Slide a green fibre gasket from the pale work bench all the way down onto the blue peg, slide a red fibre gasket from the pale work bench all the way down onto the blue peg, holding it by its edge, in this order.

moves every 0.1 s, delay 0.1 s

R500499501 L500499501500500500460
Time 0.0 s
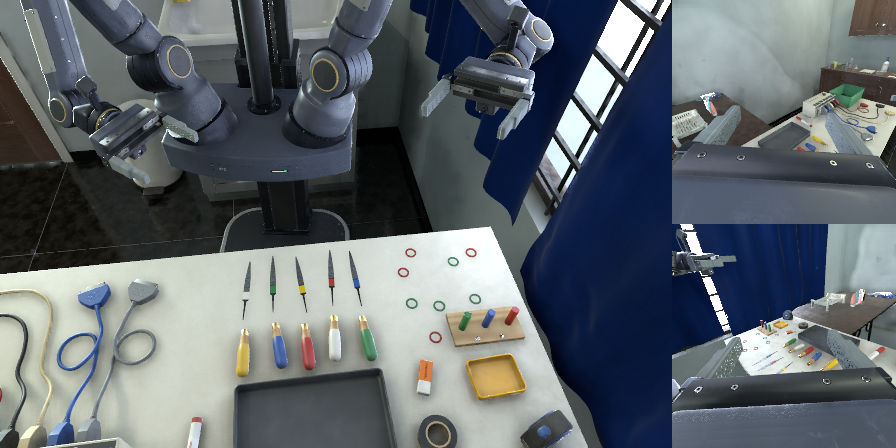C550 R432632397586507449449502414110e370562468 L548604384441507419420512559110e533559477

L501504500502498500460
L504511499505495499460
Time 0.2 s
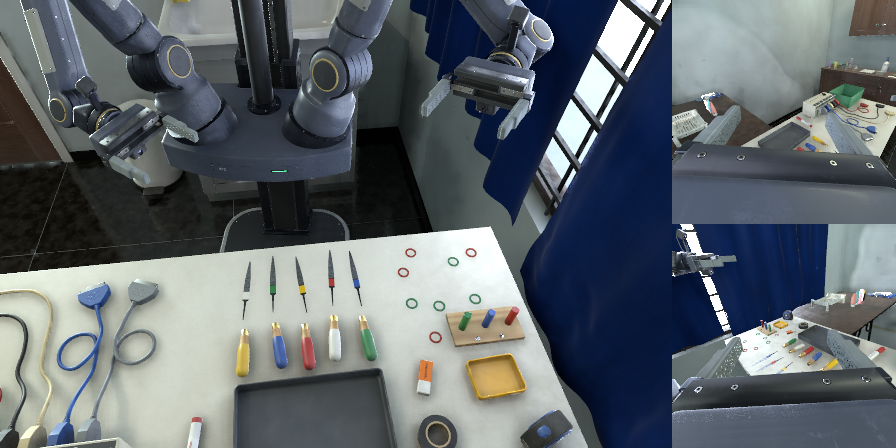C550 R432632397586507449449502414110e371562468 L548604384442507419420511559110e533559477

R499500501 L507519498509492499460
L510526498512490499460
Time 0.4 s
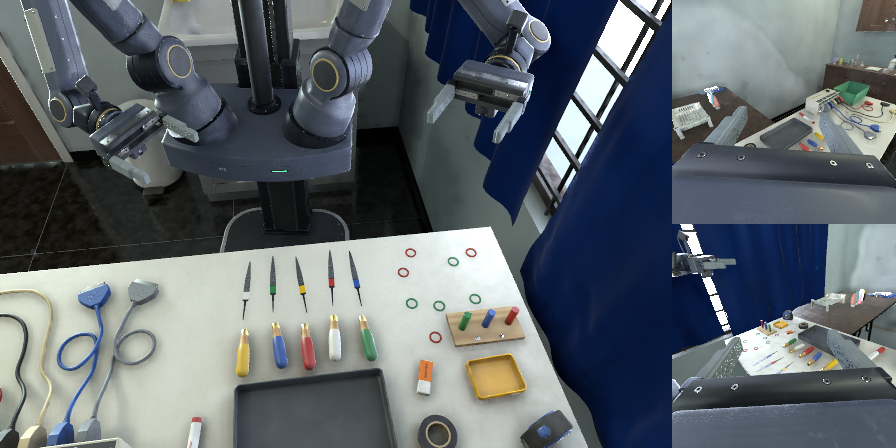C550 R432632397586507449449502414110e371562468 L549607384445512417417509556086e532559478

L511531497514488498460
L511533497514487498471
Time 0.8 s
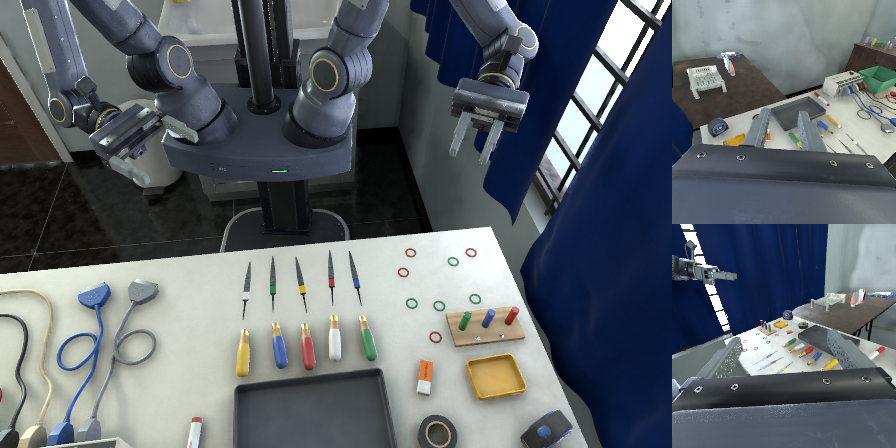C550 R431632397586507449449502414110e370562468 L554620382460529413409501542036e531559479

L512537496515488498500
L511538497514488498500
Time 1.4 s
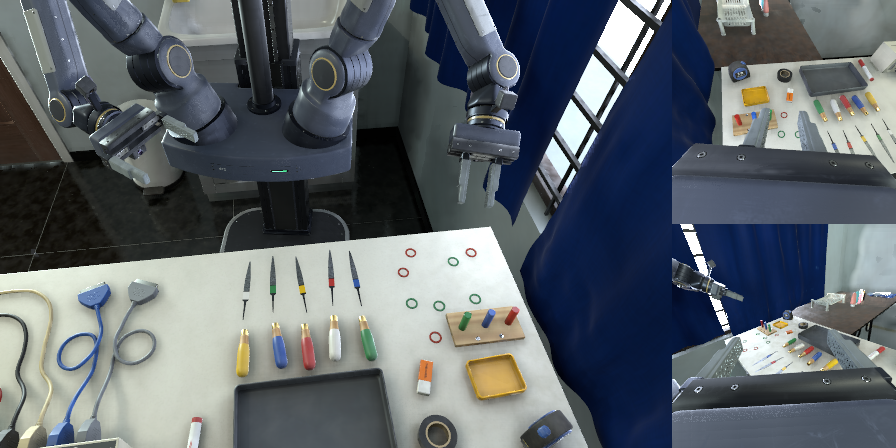C550 R431632397586507449449502414110e371562468 L561646379485557419401495515036e535560475

L512544497514488498500
L512546497515487498500
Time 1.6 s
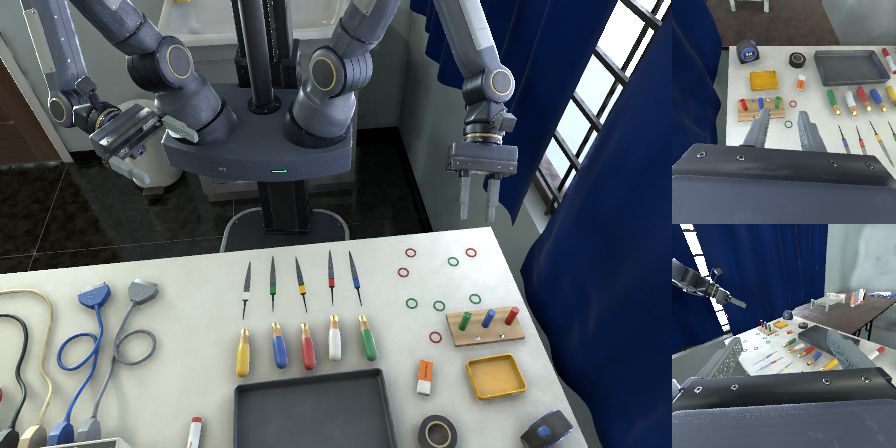C550 R431632397586507449449502414110e371562468 L564655378493565424400495506036e538562472

L512545497514487498500
L512543497513488498500
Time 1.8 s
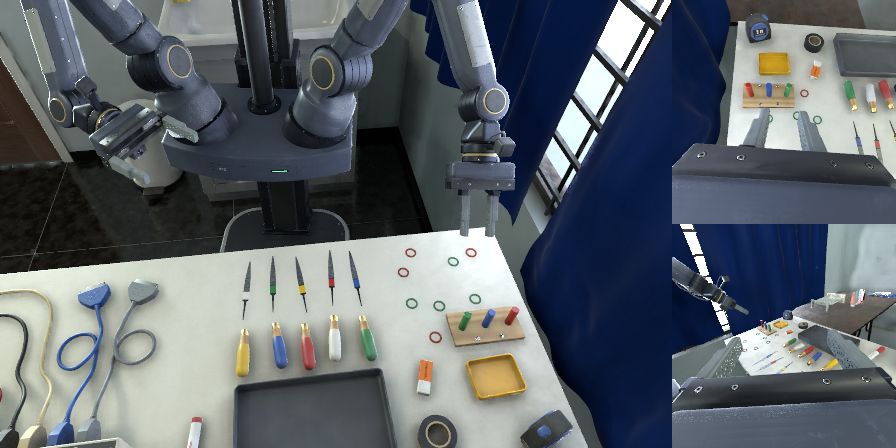C550 R431632397586507449449502414110e371562468 L567667377502575433400497493036e544565464

L509536498511491498500
L506527499508493499500
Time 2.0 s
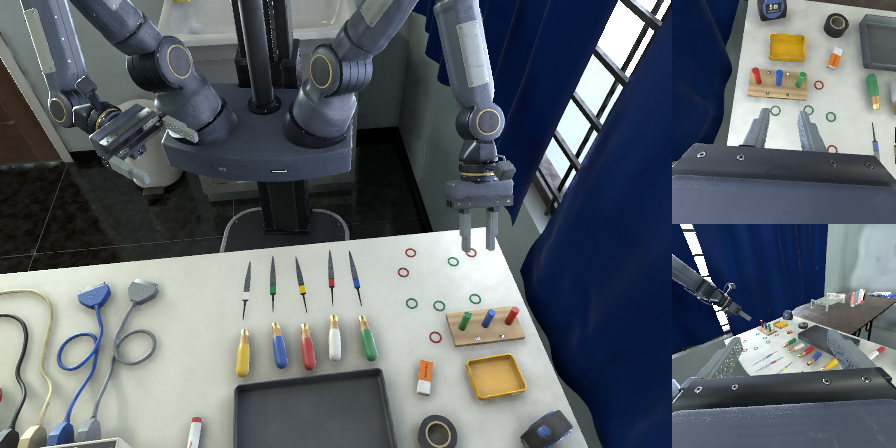C550 R432632397586507449449502414110e371562468 L569674377506579439401498488036e545567460

L504516500504496499500
hold
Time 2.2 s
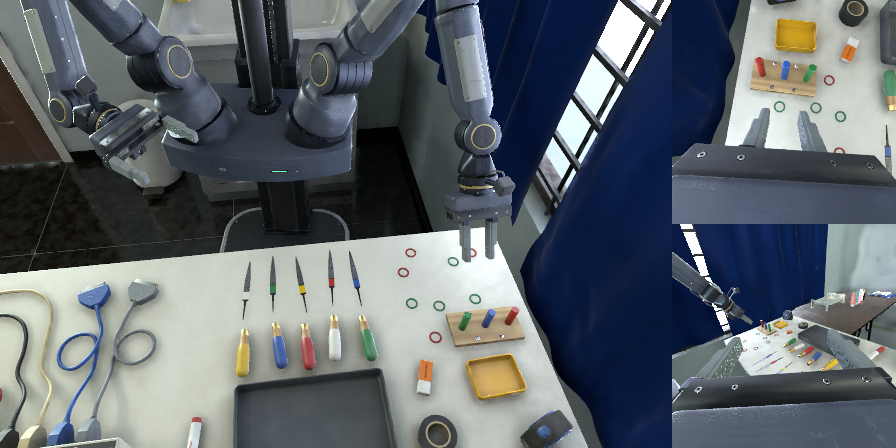C550 R431633397586507449449502414110e371562468 L570679376509582443401500483036e545569454

L500500502
hold
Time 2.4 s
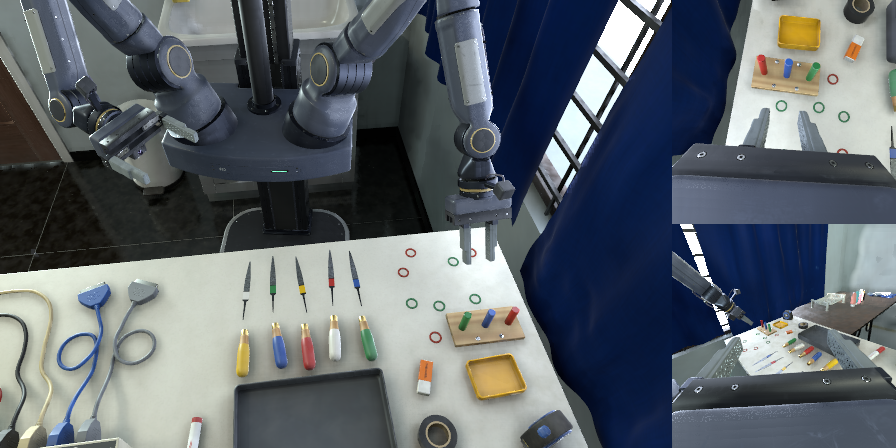C550 R432632397586507449449502414110e371562468 L571680376510582444401500483036e546569453

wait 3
L499499502
hold
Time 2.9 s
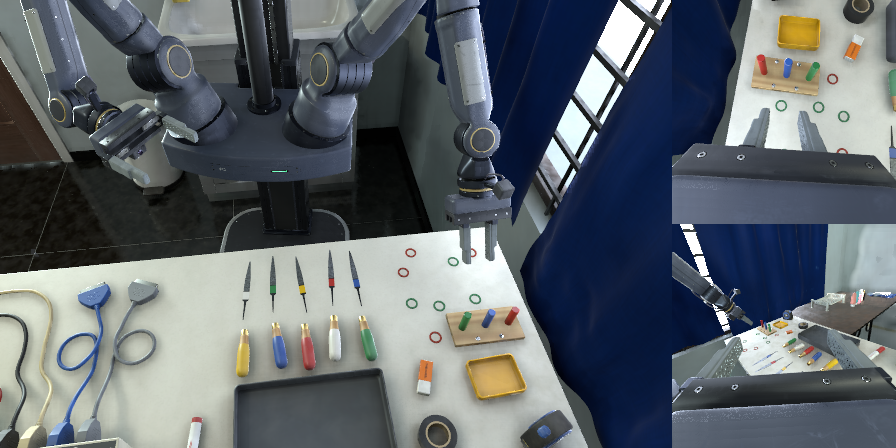C550 R431632397586507449449502414110e371562468 L571680376510582443401500483036e546569453

hold
L500501500500499500500
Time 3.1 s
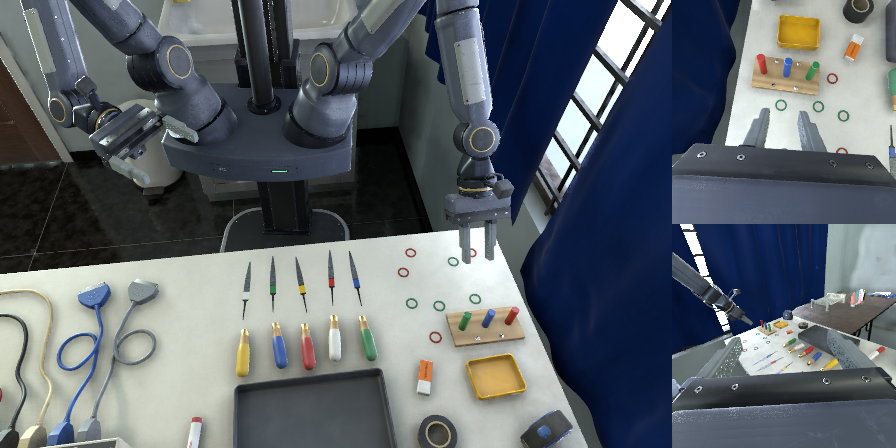C550 R431632397586507449449502414110e371562468 L570680377510582443401500483036e546569453

L502509494500498500500
L504519486500496500500
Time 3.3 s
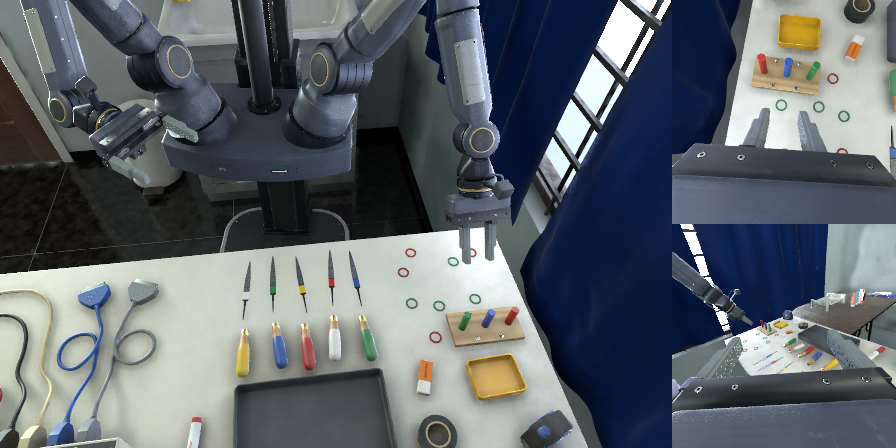C550 R431632397586507449449502414110e371562468 L571680376510582444402500482036e546569453

L506529481500495500500
L506531481500495500500
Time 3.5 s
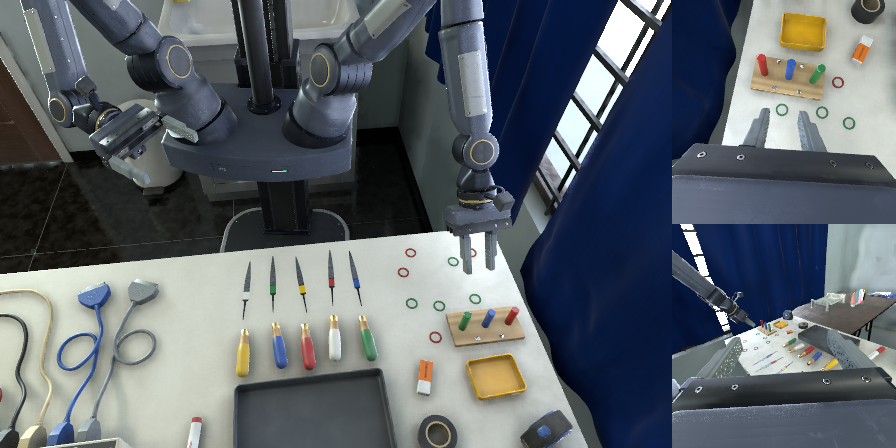C550 R431633397586507449449502414110e370562468 L572688371513582444402500478036e551575447

L504527487500496500500
L502520492499497500500
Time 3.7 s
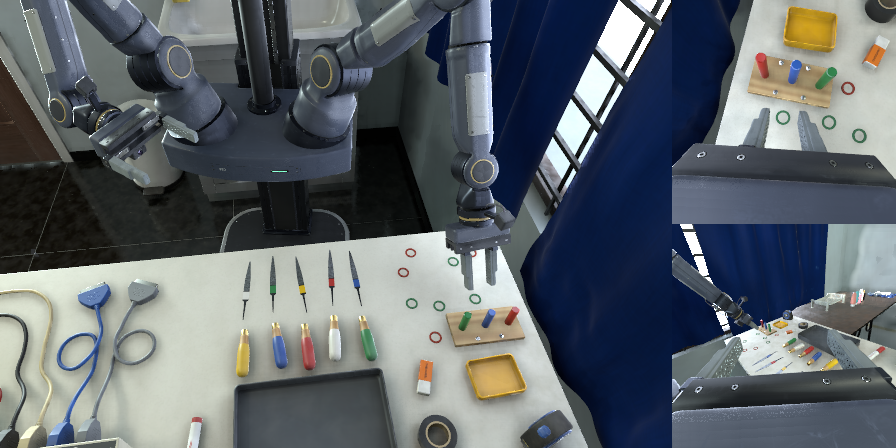C550 R432632397586507449449502414110e371562468 L573693368514582445403500476036e554579445

L501509496
L501502499
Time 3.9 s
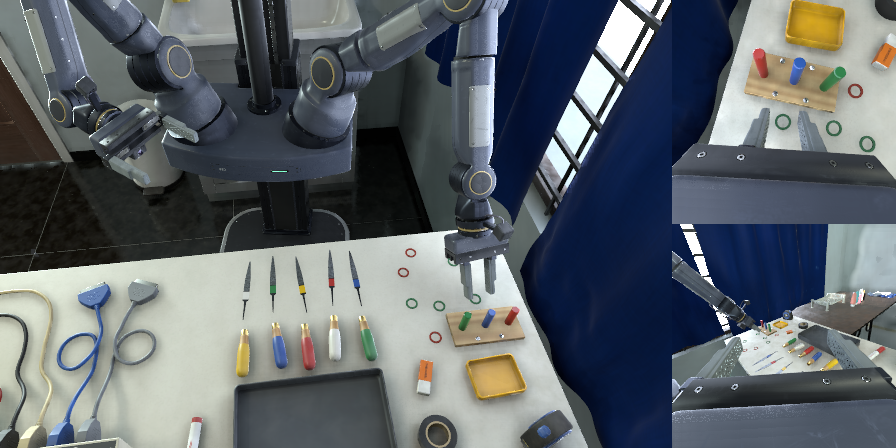C550 R432632397586507449449502414110e371562468 L573697367515582445403500474036e559583444

hold
hold
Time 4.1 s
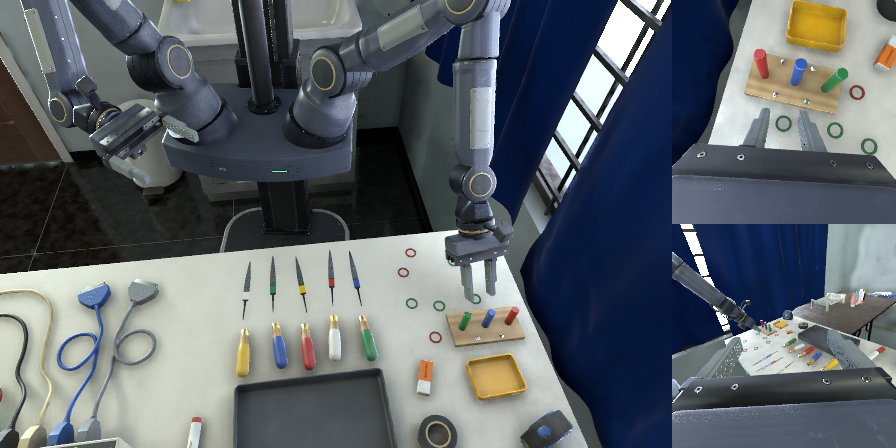C550 R432632397586507449449502414110e371562468 L574697367515582445403500474036e560585444

L499504501500500500493
L499508501
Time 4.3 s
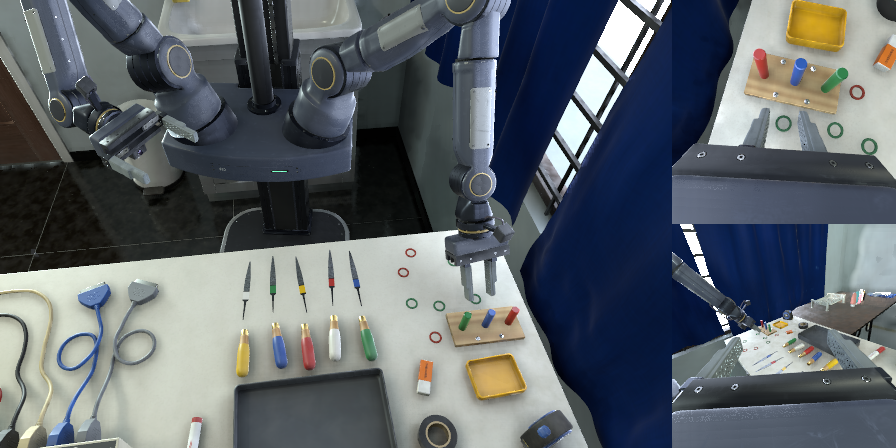C550 R431632397586507449449502414110e371562468 L574697367515582444403500474036e560585444

L500509500
L500506500
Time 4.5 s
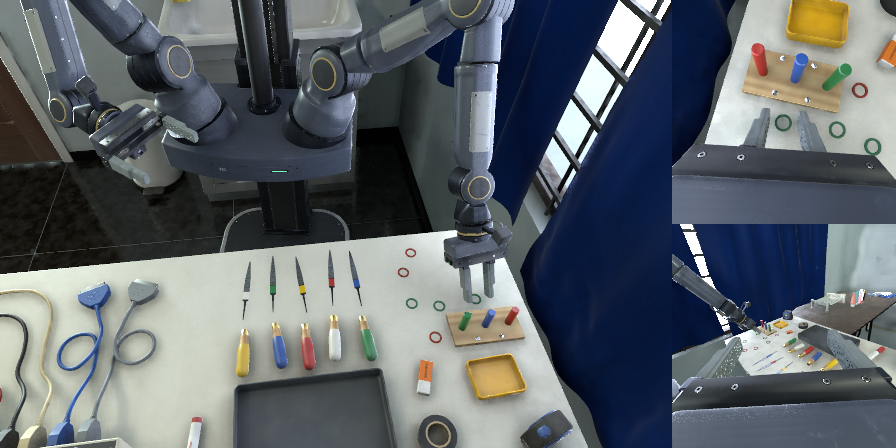C550 R432632397586507449449502414110e371562468 L573699367515582445404500474029e562586444

L499504501
hold
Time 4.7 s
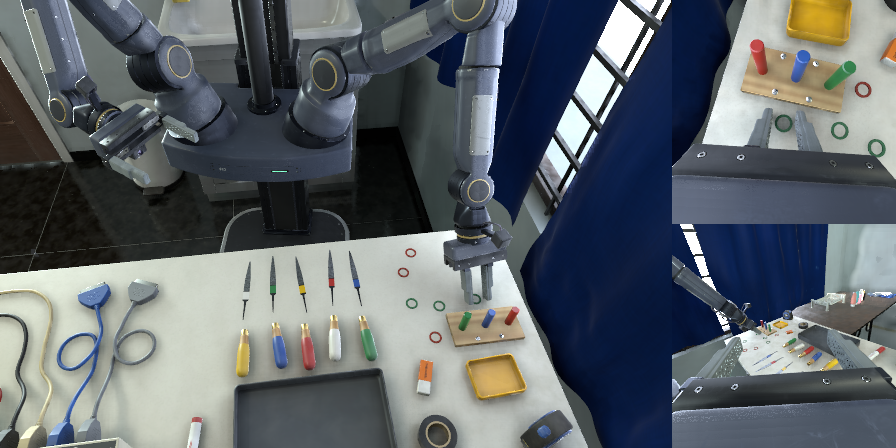C550 R432632397586507449449502414110e371562468 L573701367515582445403500474029e564589444

L499500501
L500500501
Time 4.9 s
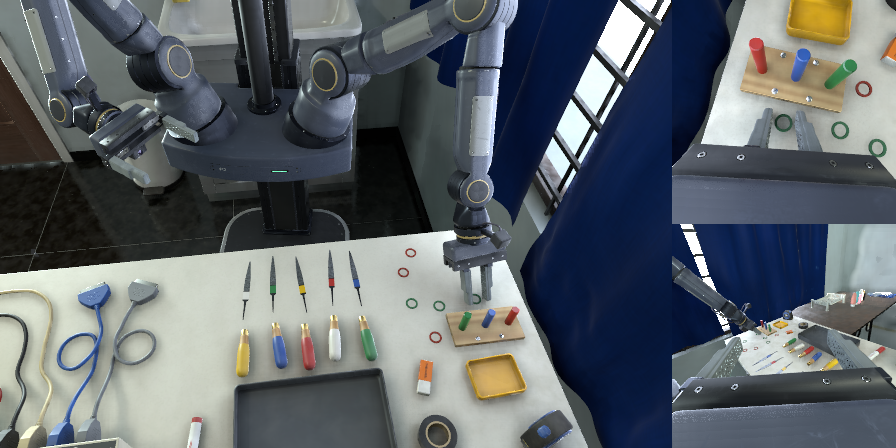C550 R432632397586507449449502414110e371562468 L573701367515582445403500474029e564589444

L500500501500500500493
hold
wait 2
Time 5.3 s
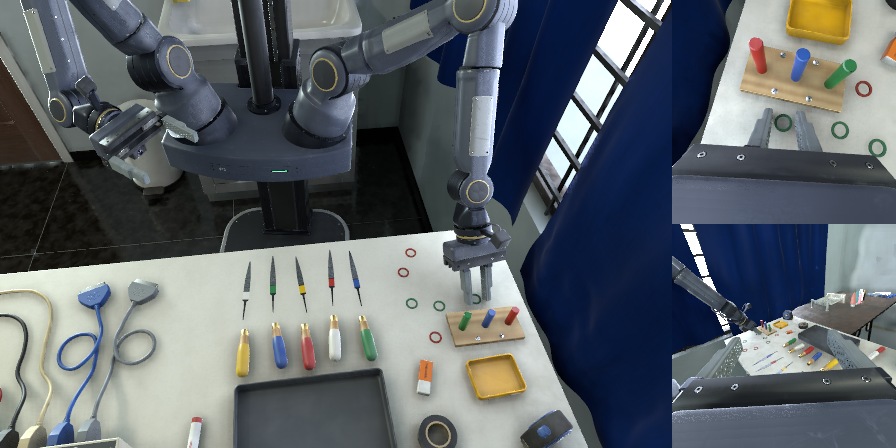C550 R431632397586507449449502414110e371562468 L573701367515582445403500474029e564589444

hold
hold
hold
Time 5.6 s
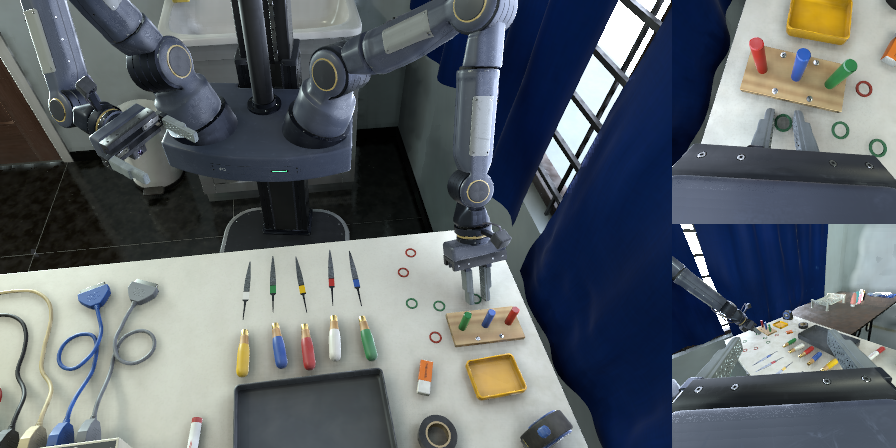C550 R432632397586507449449502414110e371562468 L573701367515582445403500474023e564589444

hold
L500488501
L500476500
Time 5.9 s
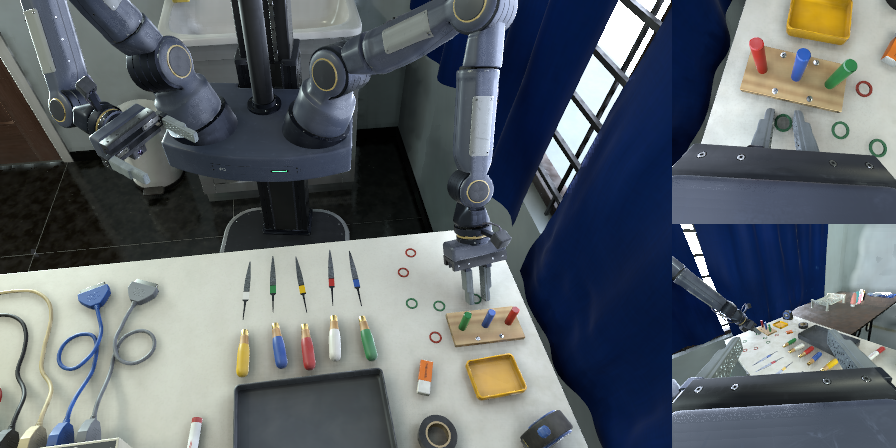C550 R432633397586507449449502414110e371562468 L574700367515582445404500474023e563587444

L499467494500499500500
L499467489500498500500e448471478
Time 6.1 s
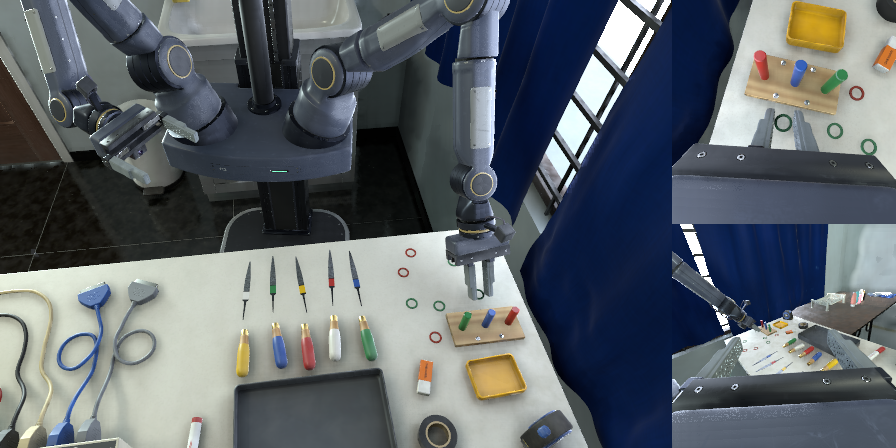C550 R432632397586507449449502414110e371562468 L574695366515582445404500474023e559584444

L500469478500496500500e446480472
L502476471500495500500e450493467
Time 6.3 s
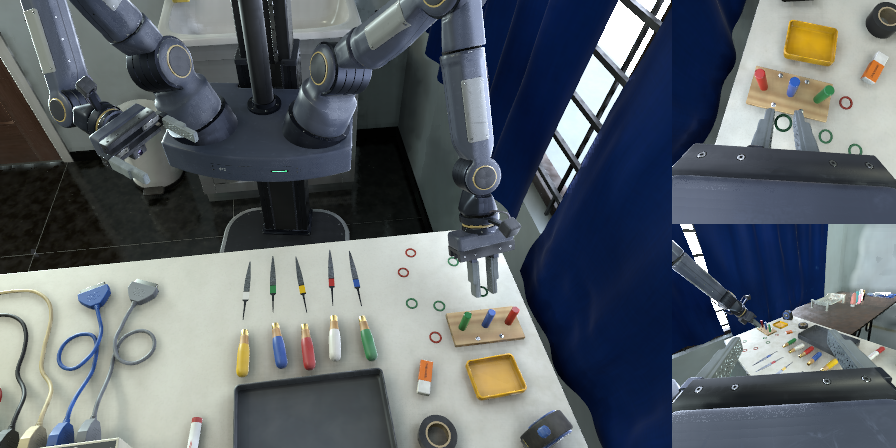C550 R431632397586507449449502414110e371562468 L574688363516582445404499472023e549578439

L502486471500495499500e461502469
L502492475500496499500
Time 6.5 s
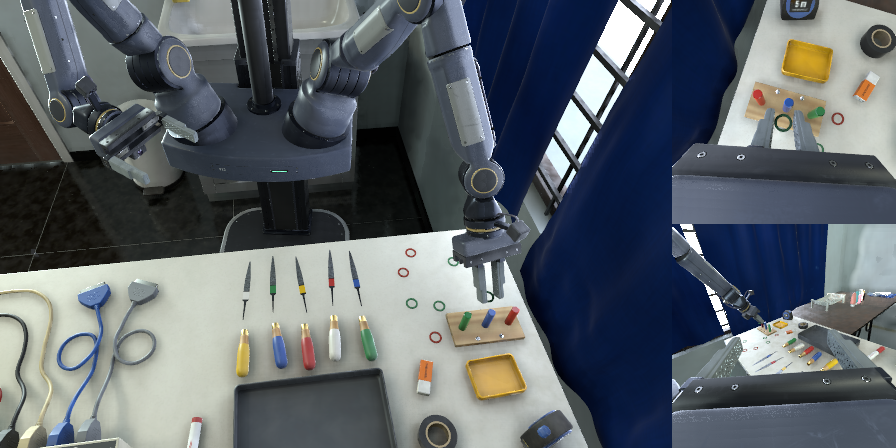C550 R431633397586507449449502414110e371562468 L574684356517582446405499468023e539576433

L501498486
hold
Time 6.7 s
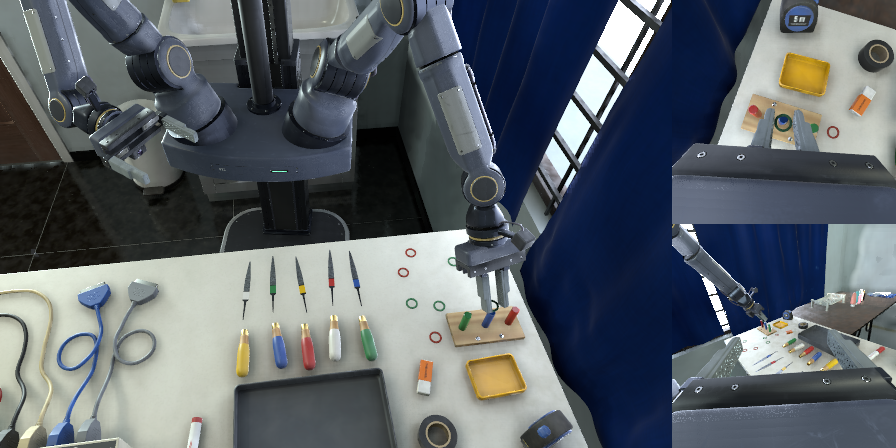C550 R431632397586507449449502414110e371562468 L574683352519582446406500466023e532577427

hold
L501502501
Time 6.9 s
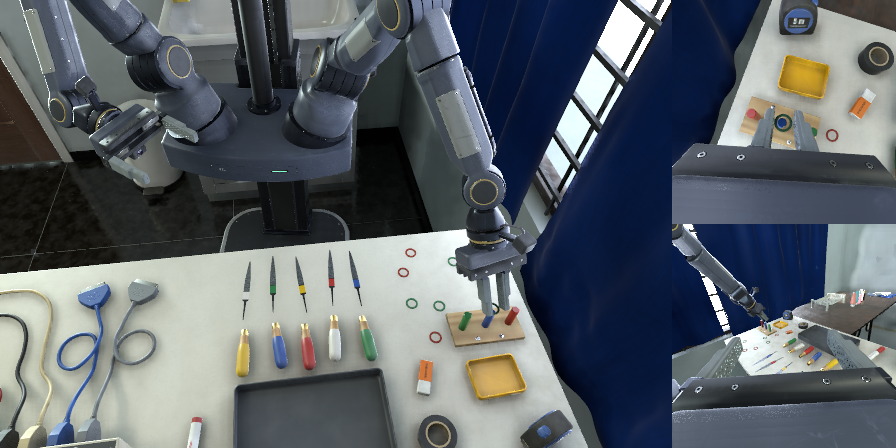C550 R431632397586507449449502414110e371562468 L574683351519582446406500466023e531578426

L502505500
L502507501
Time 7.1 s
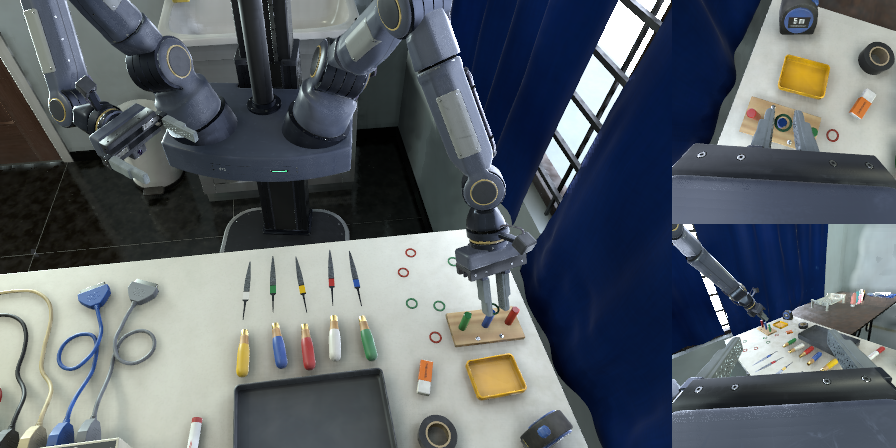C550 R431632397586507449449502414110e371562468 L575684351520582446406500466023e531578426

L500506501
L499507501
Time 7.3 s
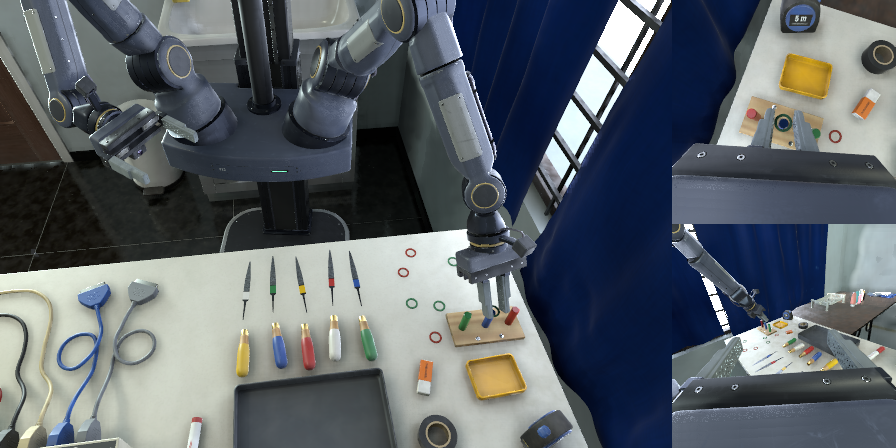C550 R431632397586507449449502414110e371562468 L575686351520582446406500466023e533579425

L500509501
L500514501
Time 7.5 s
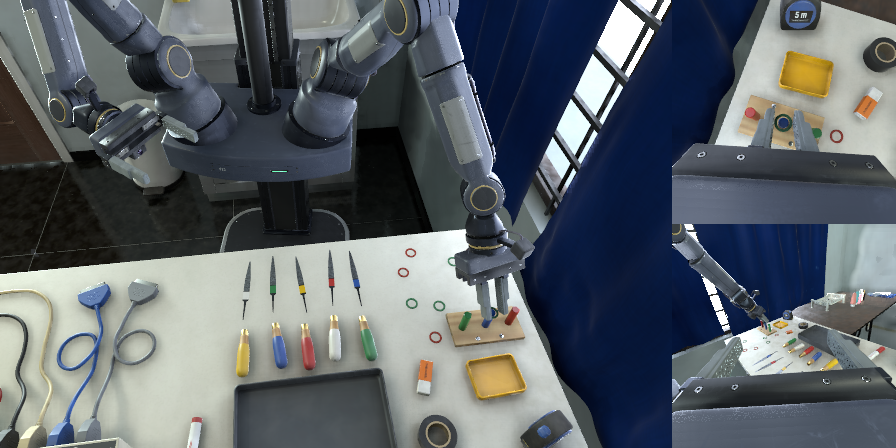C550 R431632397586507449449502414110e371562468 L575687351520582446406500466023e534580425

L500518501
L500521501
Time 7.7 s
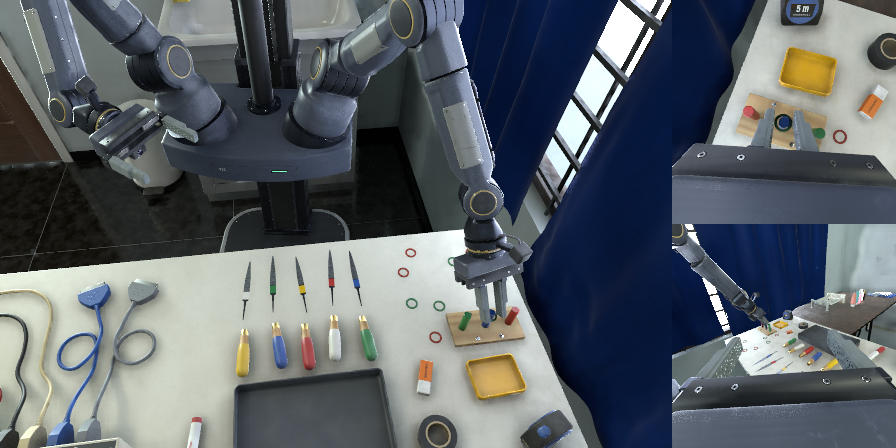C550 R431632397586507449449502414110e371562468 L575691351520582446406500466023e536581425

L500519501
L499515501
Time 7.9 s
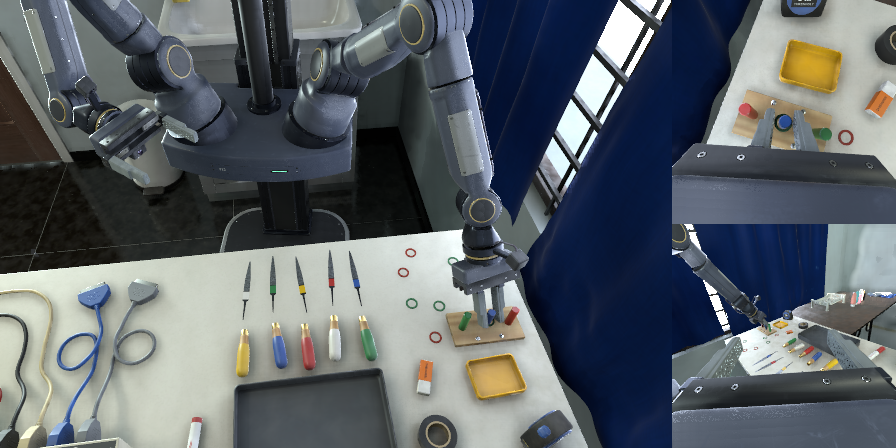C550 R431632397586507449449502414110e371562468 L575695351520582446406500466023e540584424

L499508501
L500503501
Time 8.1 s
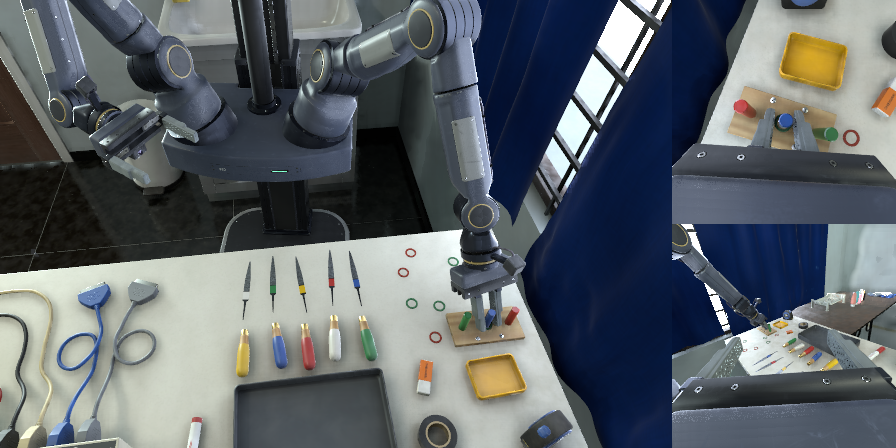C550 R432632397586507449449502414110e371562468 L575698351520582446406500466023e544586424

hold
hold
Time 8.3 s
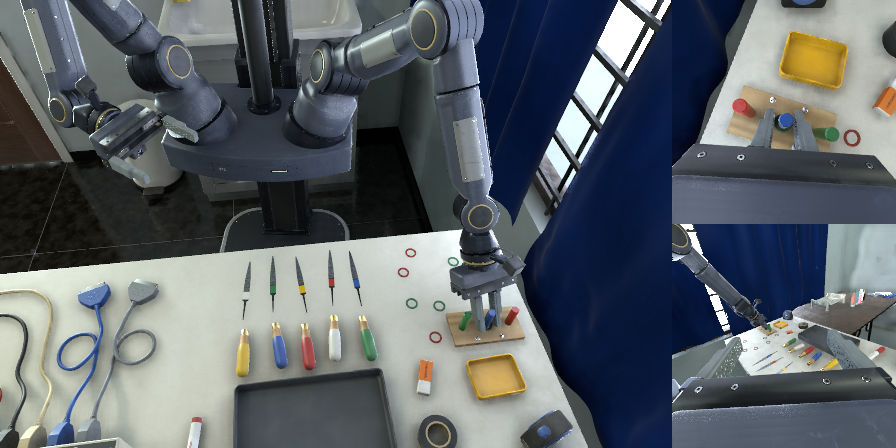C550 R431632397586507449449502414110e371562468 L575699351520582446406500466023e545587425

L500500501500500500507
hold
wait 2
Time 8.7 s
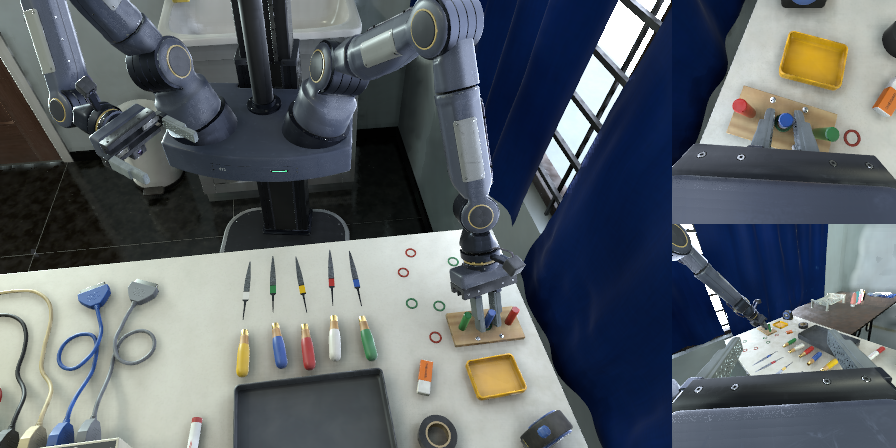C550 R431632397586507449449502414110e370562468 L575699351519582446406500466023e545587425

hold
hold
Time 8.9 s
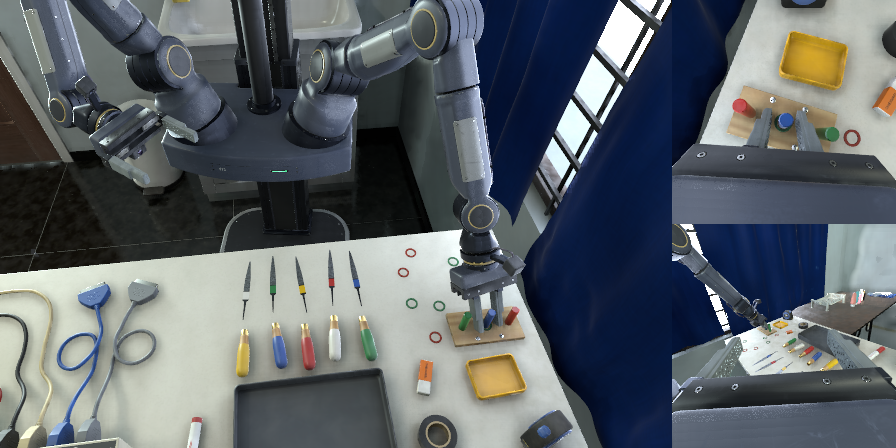C550 R431632397586507449449502414110e371562468 L575699351519582446406500466030e545587425

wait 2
L497491507
L494481515500500500506
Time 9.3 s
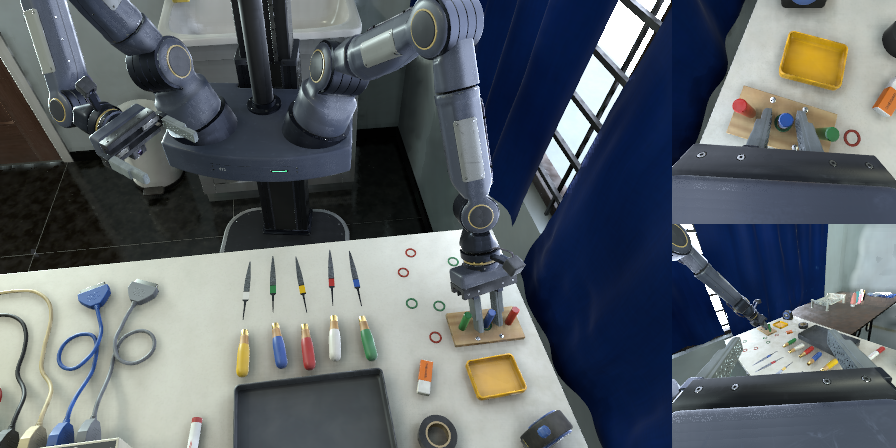C550 R431632397586507449449502414110e371562468 L575698351519582446406500466030e545587425

L489473521
L483474526
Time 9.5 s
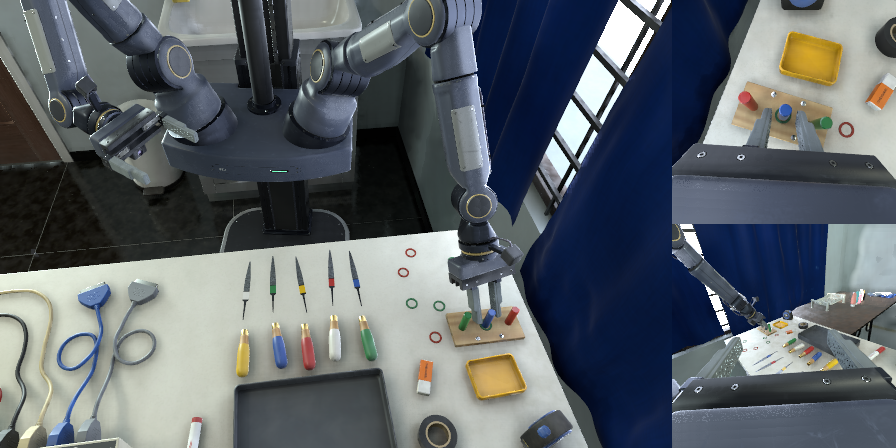C550 R432632397586507449449502414110e371562468 L573694355520582446406500466030e544583428

L473482529
L464492531501500500500
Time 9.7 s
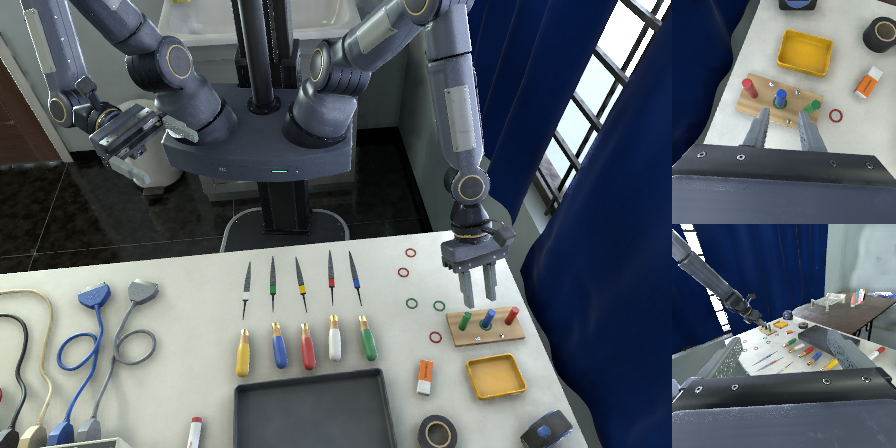C550 R431632397586507449449502414110e371562468 L569688360520582446406500466036e542577433

L459497533
L458499532501500501500e502491519
